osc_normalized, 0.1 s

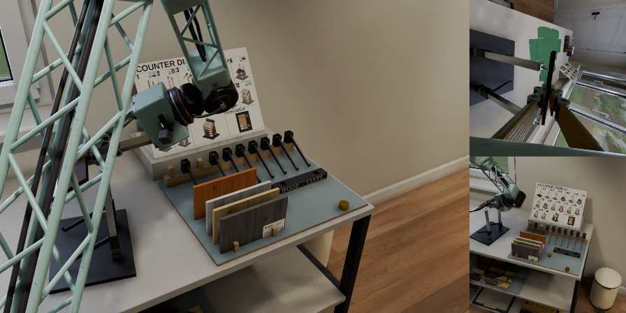R 587 -232 280, 31 84 -45, 9 44 89, 8. Base. Camera -311 -94 809, 73 -44 -53, -50 -86 2

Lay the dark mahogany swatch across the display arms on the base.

[0.001, -0.006, -0.150, 0.000, 0.000, 0.000, 1.00, 0.000, 0.000, 0.000]
